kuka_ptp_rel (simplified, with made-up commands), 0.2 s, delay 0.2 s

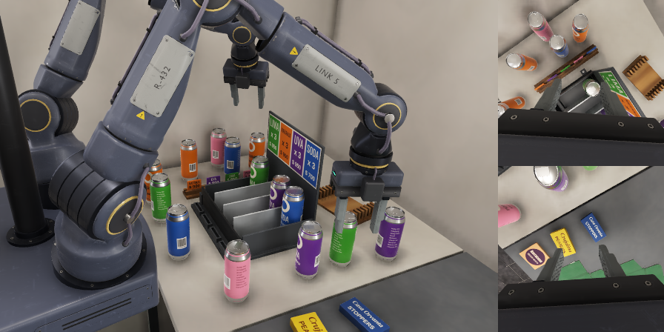R joints -21 34 -56 91 11 59 -91, 462 -379 1044, 0 0 -100, 85 -52 0, 55. L joints -31 36 -10 82 -36 64 78, 556 118 1121, 28 24 -93, 66 -75 1, 60. Torso joints 591. Base. Camera -62 -770 1467, 52 73 -45, 83 -56 4

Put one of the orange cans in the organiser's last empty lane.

L: PTP_REL {A1 5.04, A2 3.83, A3 -0.52, A4 -3.22, A5 0.50, A6 -3.47, A7 -3.39}
